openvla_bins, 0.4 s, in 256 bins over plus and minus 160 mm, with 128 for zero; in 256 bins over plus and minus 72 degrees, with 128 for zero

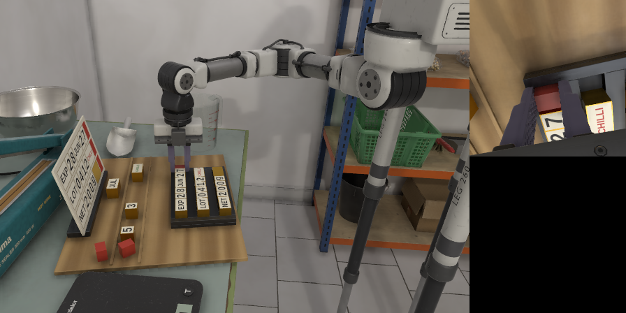R -137 24 957, -3 89 46, 99 -3 13, 24. Base. Camera 521, 3 -88 -47

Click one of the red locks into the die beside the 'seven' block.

128 126 127 128 128 128 81 128 128 128
